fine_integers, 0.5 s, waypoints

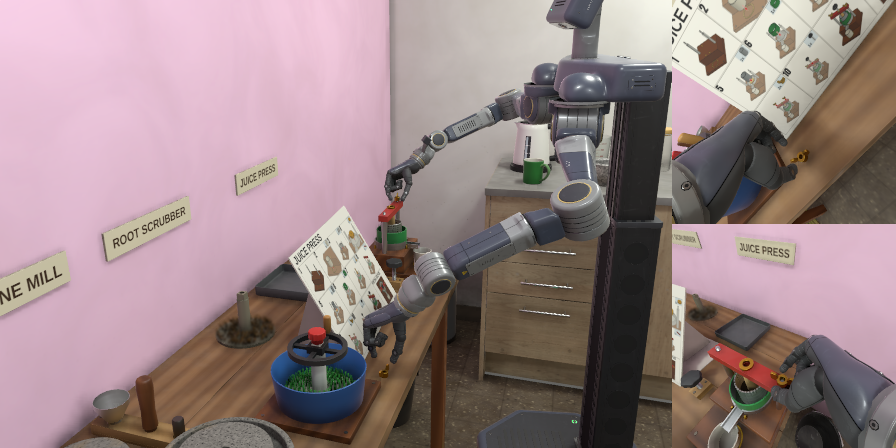R 522 -256 211, 6 54 -84, 100 -3 5, 14, tips 15 26 124, 15 65 125, 7 45 65, -10 42 57, -22 41 52. L 504 479 55, 5 11 -99, -91 42 0, 19, tips 15 -23 124, 15 -70 126, 6 -44 75, -10 -40 66, -22 -39 59. Base. Camera 400 1637 725, 16 -94 -30, -99 -16 -4
52158,-25563,21077,-19340,-19045,-6169,1363,1530,2625,12415,1547,6501,12514,651,4475,6488,-991,4165,5723,-2191,4051,5186,50426,47867,5458,-16419,25556,1042,1862,1501,-2327,12421,1495,-7020,12575,630,-4357,7464,-1027,-4008,6597,-2153,-3884,5936,0,0,0

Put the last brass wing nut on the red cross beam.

52076,-25715,22328,-19330,-19048,-6172,1453,1465,2618,12414,1547,6801,12514,656,4349,7254,-990,4039,6572,-2101,3893,5943,50408,47879,5470,-16419,25557,1040,1867,1469,-2402,12458,1471,-7029,12575,592,-4353,7463,-977,-4041,6583,-2128,-3881,5935,-2,-1,1
